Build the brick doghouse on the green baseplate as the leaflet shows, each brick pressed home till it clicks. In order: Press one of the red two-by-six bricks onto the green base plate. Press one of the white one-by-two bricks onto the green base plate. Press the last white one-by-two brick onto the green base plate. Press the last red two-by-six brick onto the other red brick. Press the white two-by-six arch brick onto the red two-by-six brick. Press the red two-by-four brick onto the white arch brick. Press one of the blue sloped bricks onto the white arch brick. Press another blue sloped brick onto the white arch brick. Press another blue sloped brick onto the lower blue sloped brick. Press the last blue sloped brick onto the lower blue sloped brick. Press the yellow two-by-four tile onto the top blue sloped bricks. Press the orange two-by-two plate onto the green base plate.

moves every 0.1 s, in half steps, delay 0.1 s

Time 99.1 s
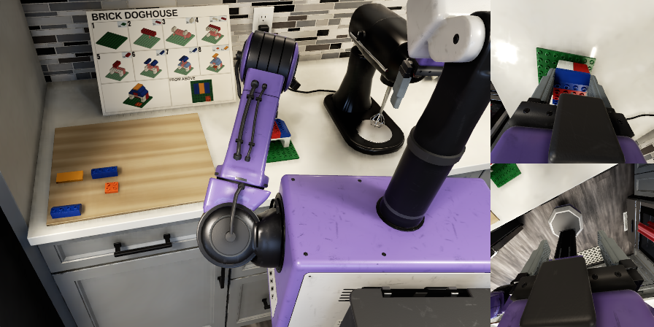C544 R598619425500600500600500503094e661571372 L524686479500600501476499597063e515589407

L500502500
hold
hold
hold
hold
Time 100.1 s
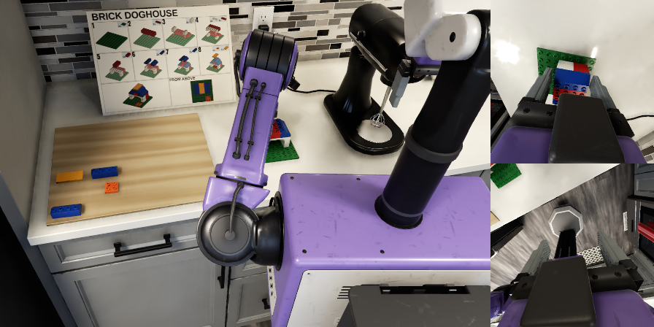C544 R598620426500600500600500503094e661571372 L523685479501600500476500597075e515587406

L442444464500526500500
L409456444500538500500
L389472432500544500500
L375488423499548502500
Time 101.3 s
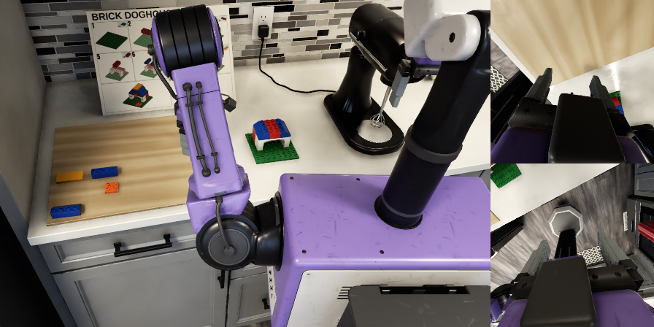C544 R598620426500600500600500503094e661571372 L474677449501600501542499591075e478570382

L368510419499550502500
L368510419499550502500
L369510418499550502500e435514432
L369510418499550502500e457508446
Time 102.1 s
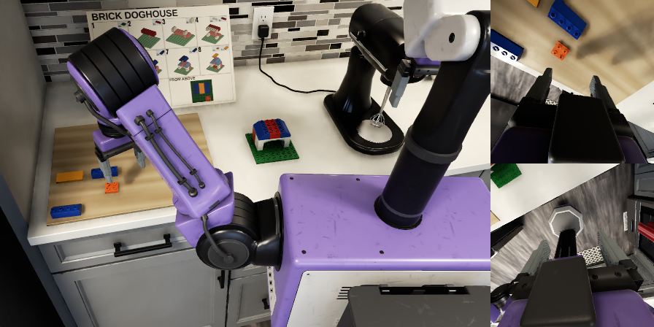C544 R598620426500600500600500503094e661572372 L434680424501600500583499556075e462573366

L369516422499548502500e472518493
L381522428499544502500e466524493
L400526439499538502500e466526497
L428528455499530502500e474522503
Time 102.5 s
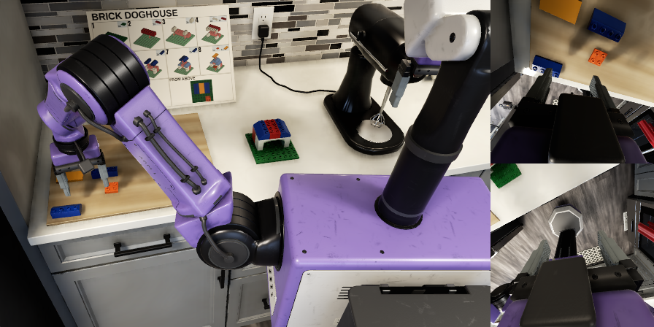C544 R598620426500600500600500503094e661572372 L414683413501600500594499533075e457576364

L452526471499522502500e480518508
L475518484
L488510492
L495504496499502502500
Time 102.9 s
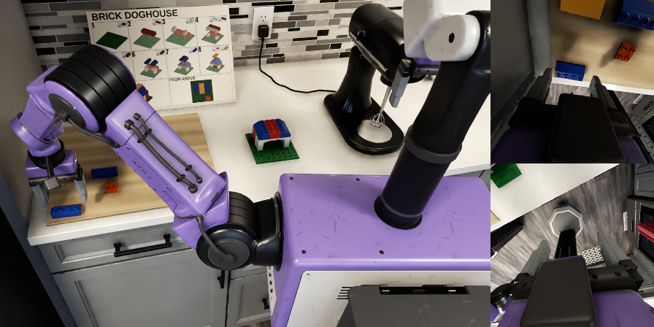C544 R598620426500600500600500503094e661572372 L407687408501600500598499522075e454578365

hold
L500500500
hold
hold
hold
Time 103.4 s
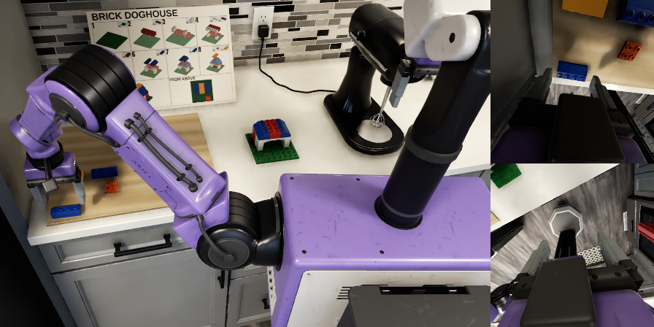C544 R598620426500600500600500503094e661571372 L406687408500600500598500521075e454578365

L500510500
L500522500e498508514
L500534500e498512528
L500540500e499512535
L500536500e500512533
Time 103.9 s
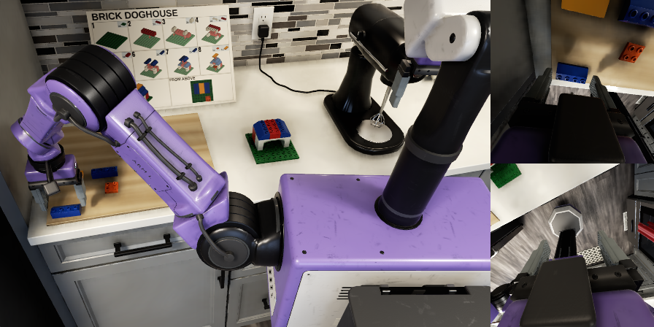C544 R598620426500600500600500503094e661572372 L406691408500600500598500521075e454580369

L500528500e501510527
Le501506516
hold
hold
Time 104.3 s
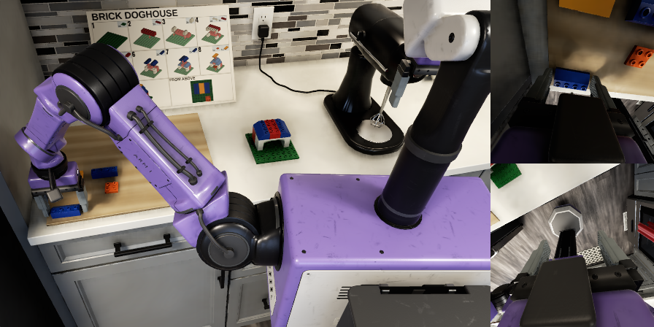C544 R598620426500600500600500503094e661572372 L406695408500600500598500521075e454581372

hold
L500500500500500500460
L500500500500500500460
L500500500500500500460
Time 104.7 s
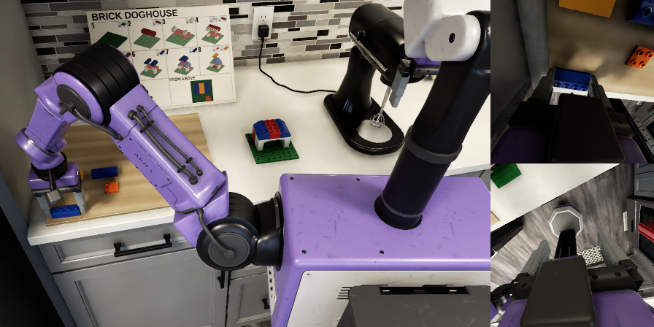C544 R598620426500600500600500503094e661572372 L406695408500600500598500521063e454581372

L500500500500500500490
L500500500500500500490
L500500500500500500490
L501498498
L501482498e514490504
L504462502500502500500e529478509
L519436511500510500500e556462518
L543418525500520500500e580452527
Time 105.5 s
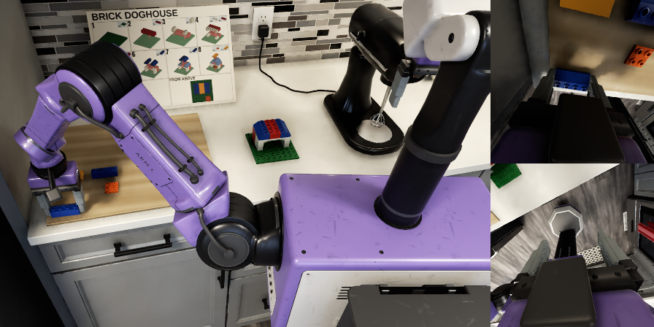C544 R597620426500600500600500503094e661571372 L406692408500600500598500521063e457578373

L575422542500530500500e600450536
L603436558500538500500e600456532
L620456568501542498500e589464522
L629470573499544497500e578470513
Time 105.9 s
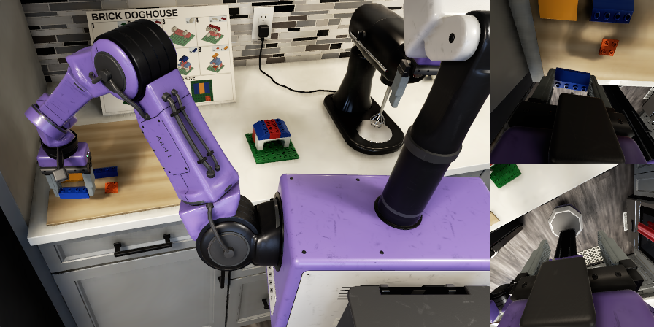C544 R598620426500600500600500503094e661572372 L418680415499600500600501505063e473571378

L631480573499544497500
L631486573498544499500
L633490574500544500500
L635492575501544498500
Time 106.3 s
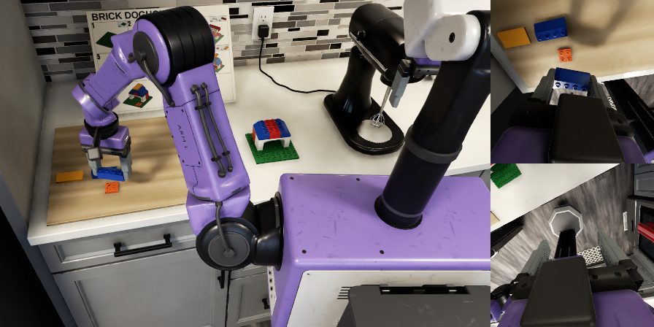C544 R598620426500600500600500503094e661571372 L438677426499600499598500482063e483568380

L634492577501544498500
L635492575501544498500
L635494575501544498500
L635494575501544498500
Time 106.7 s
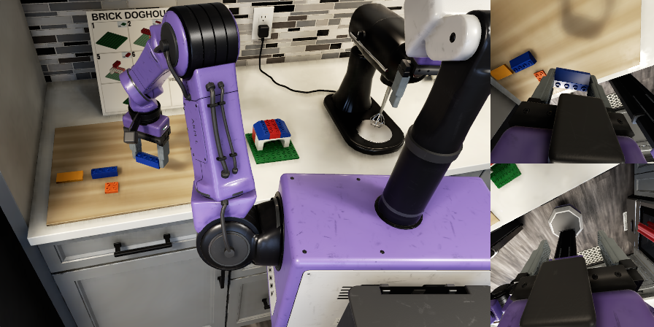C544 R598620426500600500600500503094e661571372 L458676438499600499591500459063e491567382

L636494578501544498500
L636492578501544498500e548512529
L636492578501544498500
L635494575501544498500
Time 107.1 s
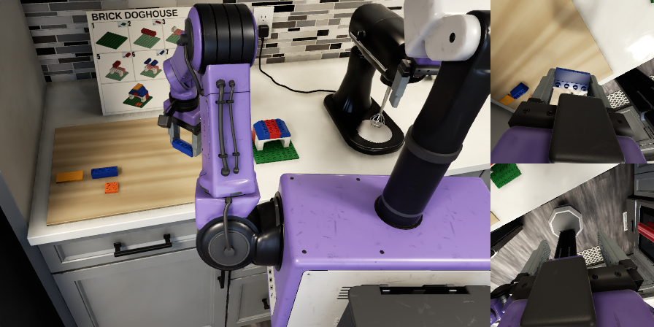C544 R598620426500600500600500503094e661571372 L479675450499600500579500439063e499569387

L634494577501544498500e533524538
L635494575501544498500e531528541
L634494577501544498500
L634496577501544498500
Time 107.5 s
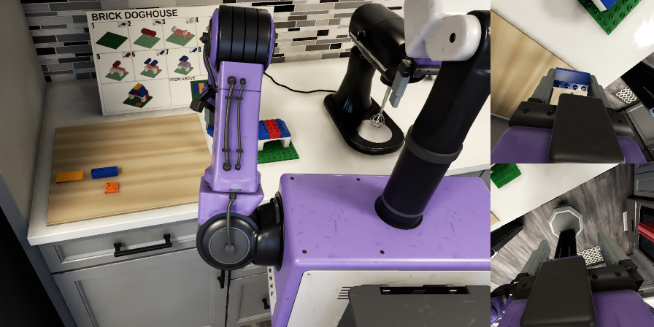C544 R598620426500600500600500503094e661571372 L497674460499600499565500424063e503572391

L634498577500544500500
L633502574502542501500
L626506571503540499500
L616512564503538499500
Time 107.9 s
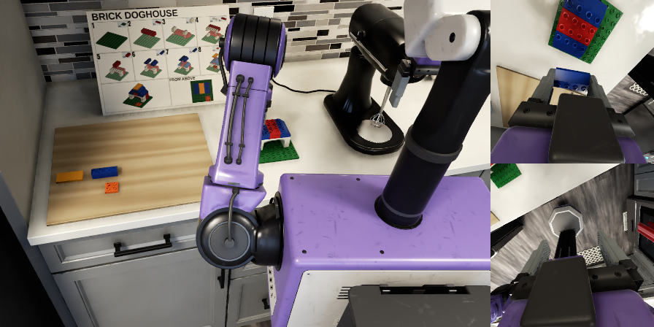C544 R598620426500600500600500503094e661571372 L518674472499600499545500411063e509578399

L592518553501532498500
L568524539501524498500
L537526524501516498500
L519524511
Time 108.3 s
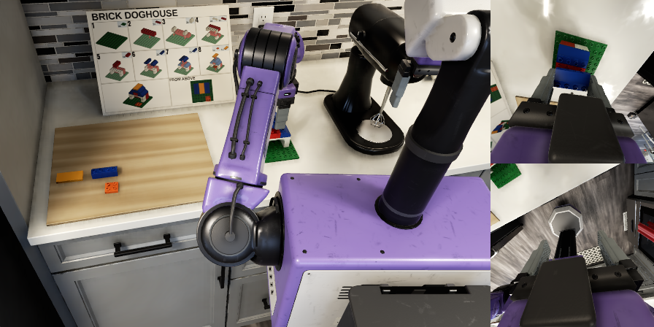C544 R598620426500600500600500503094e661571372 L534676481499600499528500404063e515587406

L505520504
L502516501
hold
L500506500
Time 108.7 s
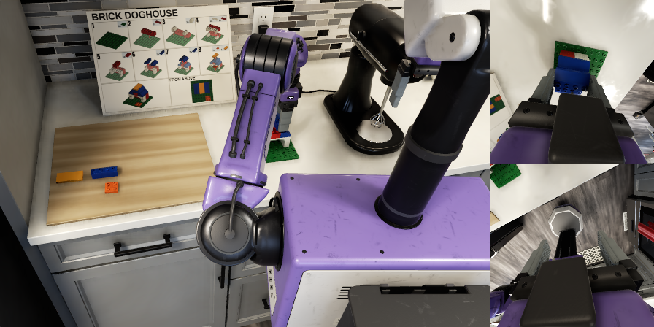C544 R598620426500600500600500503094e661571372 L536680482500600500524500403063e516590408

hold
hold
L495504497
L493504497
L491504496
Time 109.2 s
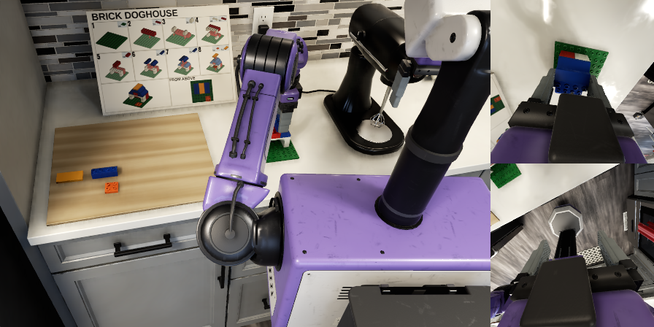C544 R598620426500600500600500503094e661571372 L536680482500600500524500403063e516590408

hold
L496512498
L500520500
L500530500
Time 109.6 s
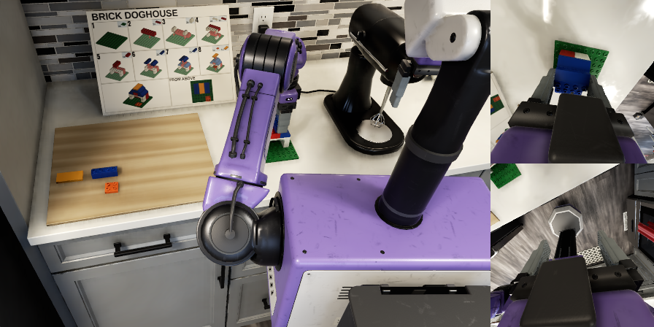C544 R598620426500600500600500503094e661571372 L535680482500600500524500403063e515590408

L500538500
hold
L500530500
L500518500
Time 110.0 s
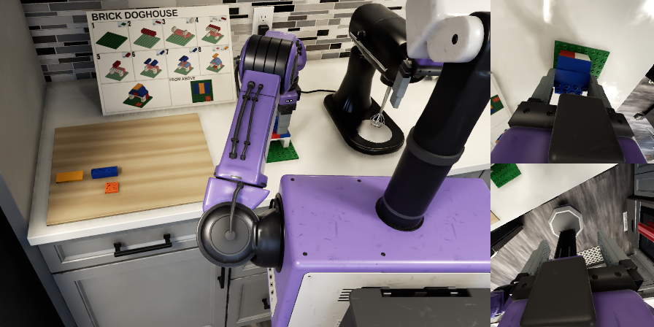C544 R598619425500600500600500503094e661571372 L535681482500600501524501403063e515591409

L500504500
L500502500
L500500500
hold
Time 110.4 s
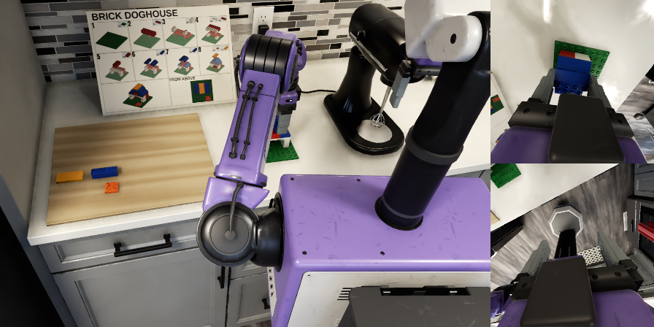C544 R598620426500600500600500503094e661572372 L535681482500600501524501403063e515590408

hold
hold
L500500500500500500512
L500496500
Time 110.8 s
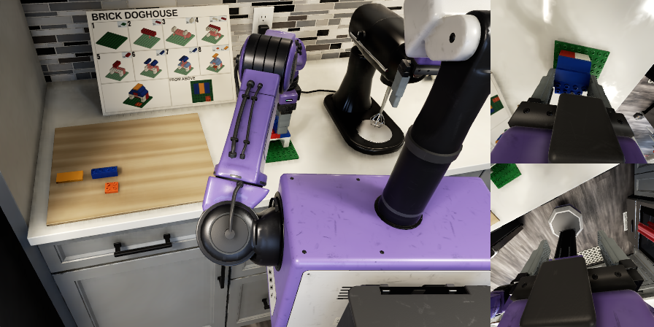C544 R598620426500600500600500503094e661572372 L535681482500600500524500403063e515590408

L500480500
L495464497500498500500
L468450489500486500500
L434450475500472500500
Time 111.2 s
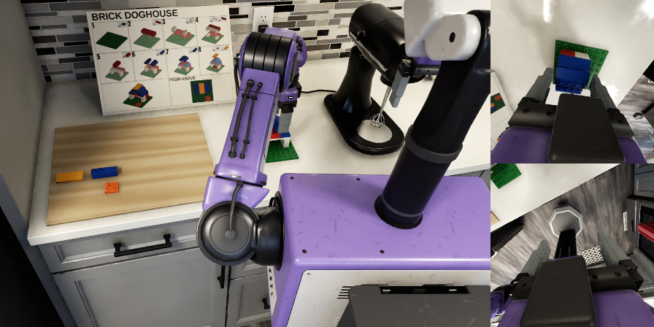C544 R598620426500600500600500503094e661571372 L535678482500600500525500403075e515589408

L399462465500458500500
L377480455498452499500e462450460
L364494451498448499500
L360504449498446499500
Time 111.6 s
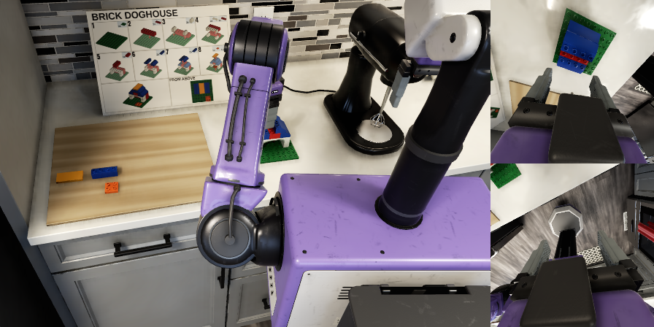C544 R598620426500600500600500503094e661572372 L518672475500600500547500412075e509580401

L360508449500446500500
L360512449499446502500
L360514449499446502500
L360514449497446501500
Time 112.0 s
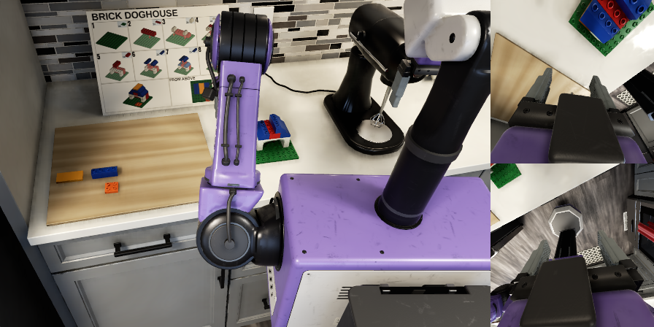C544 R598620426500600500600500503094e661572372 L496674468500600500571500430075e501575396

L360514449500446500500
L360514449500448500500
L360516449500448500500
L360516449499448502500e456502495
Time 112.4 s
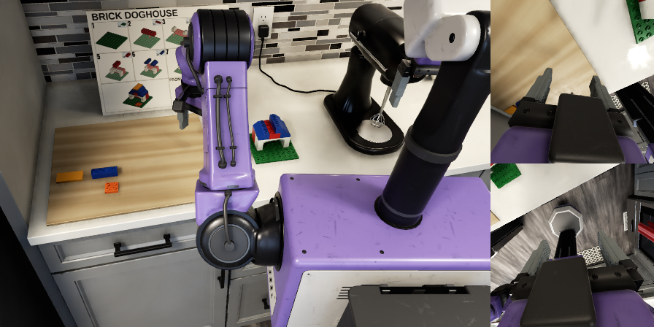C544 R598620426500600500600500503094e661572372 L474676460500600500588500453075e493574393

L360514449499446502500e455506496
L360514449499446502500e454508498
L360516449500446500500e447512499
L359518448500446500500
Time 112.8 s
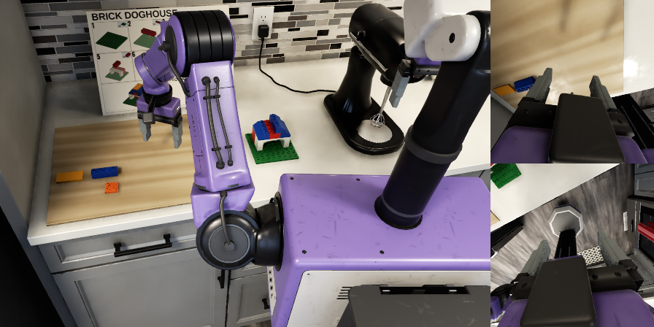C544 R598620426500600500600500503094e661572372 L452678452500600500598500480075e486575393

L360522449500448500500
L364526451499448502500
L377528457499454502500
L396530462499458502500
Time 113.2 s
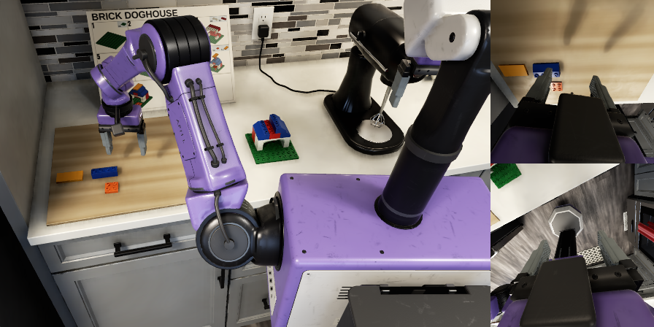C544 R598620426500600500600500503094e661571372 L431682445501600500600499508075e476579393

L427532472499468502500
L451530481499478502500
hold
L488510497
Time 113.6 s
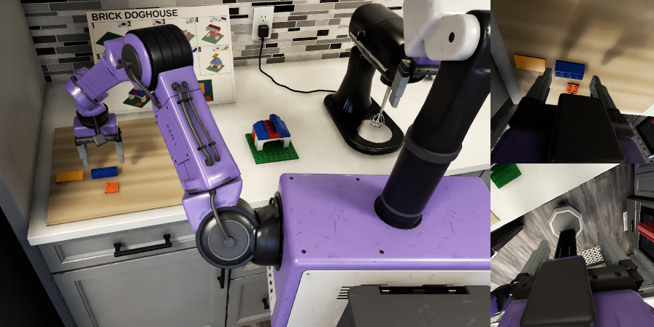C544 R598620426500600500600500503094e661571372 L421687441500600500597500522075e470583394

L496504498502498501500
hold
L500500500
hold
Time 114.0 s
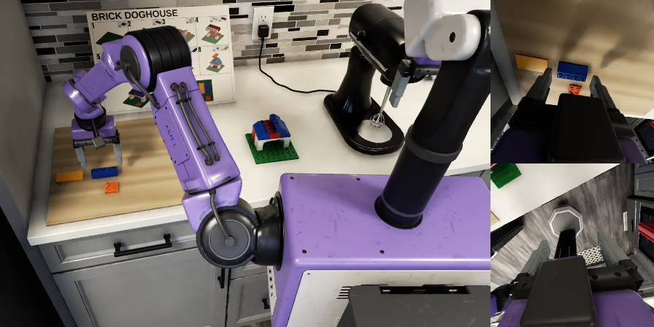C544 R598620426500600500600500503094e661571372 L421687441500600500597500523075e470583394

L500502500
L502510501
L502522501
L500532500
L500538500
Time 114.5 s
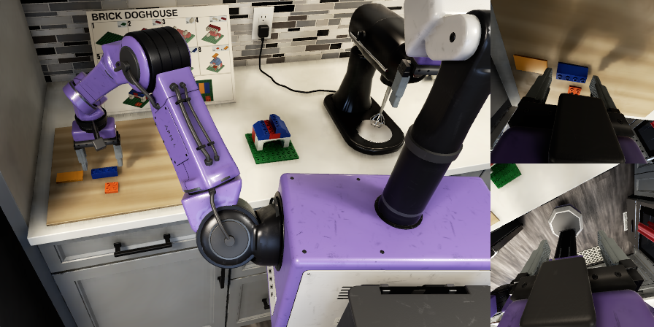C544 R598620426500600500600500503094e661571372 L421690441500600500597500523075e469584395

L500536500
L500528500
L500516500
L500508500
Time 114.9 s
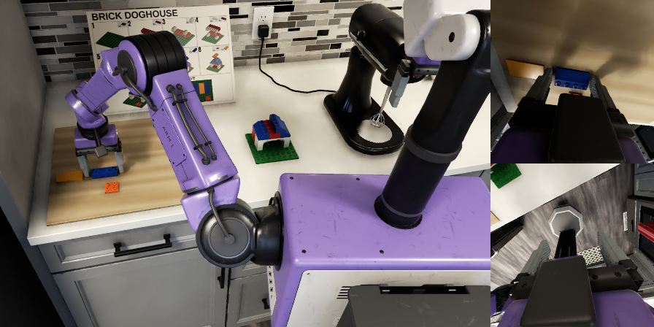C544 R598620426500600500600500503094e661571372 L421695441500600500597500523075e468586397

hold
hold
hold
L500500500500498500460
L500500500500498500460
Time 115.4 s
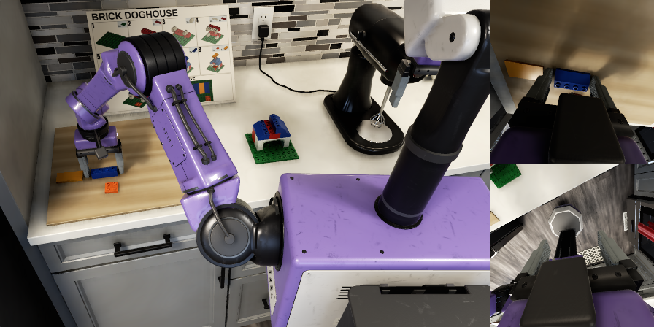C544 R598620426500600500600500503094e661571372 L421695441500600500597500523075e468587397

L500500500500500500460
L500500500500500500490
L501500498500500500490
L501500498500500500490
L501496498
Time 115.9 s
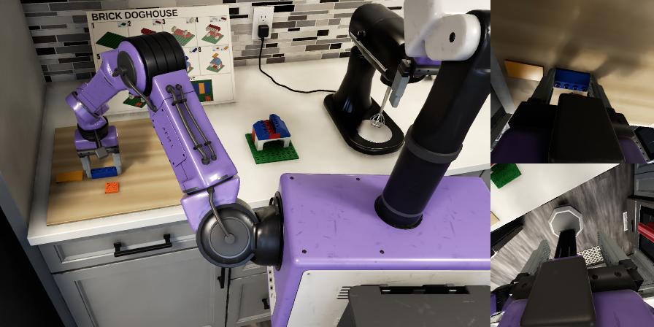C544 R598620426500600500600500503094e661571372 L421695441500600500597500524063e468587397

L500482500
L502462501500498500500
L515432505500488500500
L532412511500476500500
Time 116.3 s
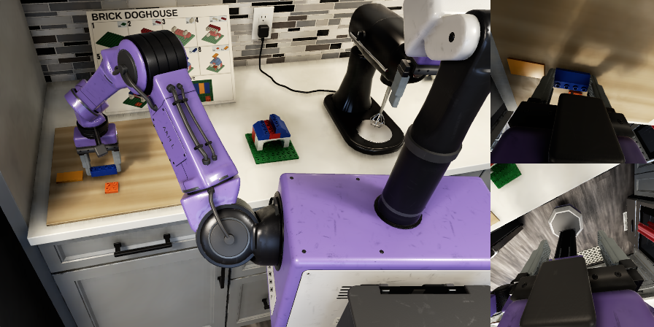C544 R597620426500600500600500503094e661571372 L421691441500600501597500525063e470584395

L562412523498464499500
L591426532498454499500
L614444541498450499500e601470510
L623462545500448500500
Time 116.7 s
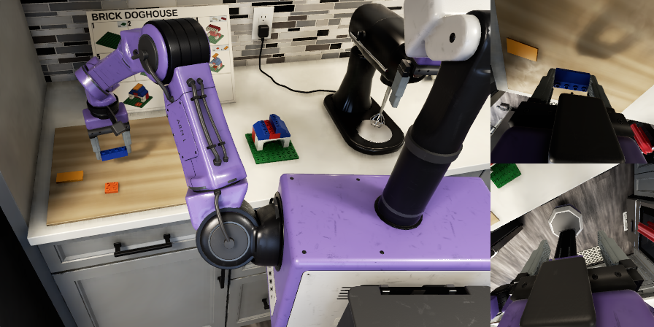C544 R598620426500600500600500503094e661571372 L433678446500600500589500546063e482578395

L629472546500448500500
L631480547500448500500
L633486546501448498500
L631488547501448498500
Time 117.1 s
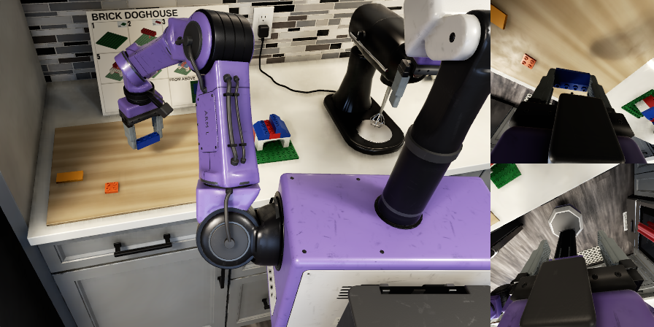C544 R598620426500600500600500503094e661571372 L450675452499600500575501566063e494576396

L631490547501446498500
L632490547501446498500
L632490547498448499500e559504497
L631490547498448499500e537500493
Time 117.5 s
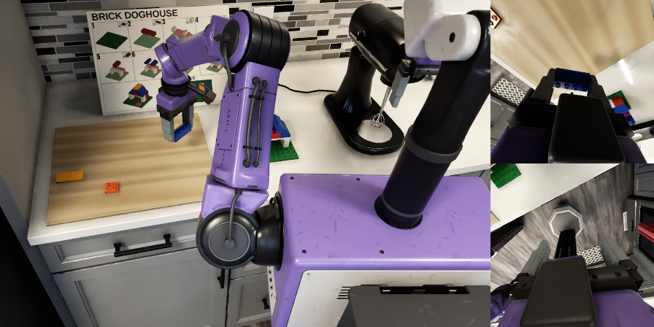C544 R598620426500600500600500503094e661571372 L473673460499600500550500587063e511577397

L631490547500448500500e517498493
L631490547501446498500e510498494
L631490547501446498500e507502499
L632490547501446498500e506508507
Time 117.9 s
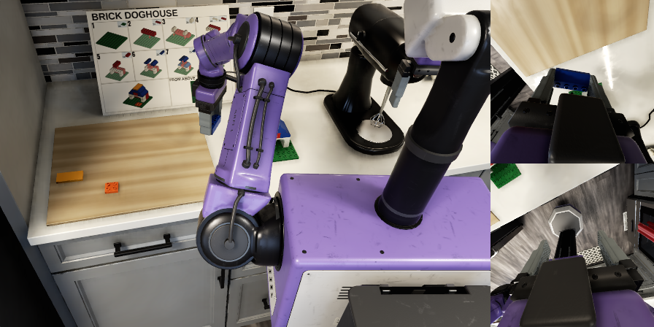C544 R598620426500600500600500503094e661572372 L493671467499600500524500597063e514577396

L632492547500448500500e504514515
L631496547500448500500e506520520
L623500545502450501500e506526525
L612508540503454499500e509530528
